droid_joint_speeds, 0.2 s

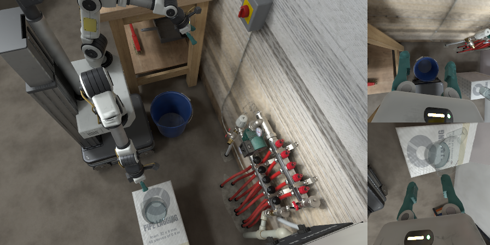R joints 76 7 -6 143 16 8 -106, 109 -500 601, 8 -36 -93, 13 -92 37, 48. L joints -26 5 -12 101 2 40 -2, 523 54 825, 54 -15 -83, -26 -97 0, 72. Torso joints 323. Camera 174 -757 1705, 17 40 -90, 95 -31 4

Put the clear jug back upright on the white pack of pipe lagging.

done
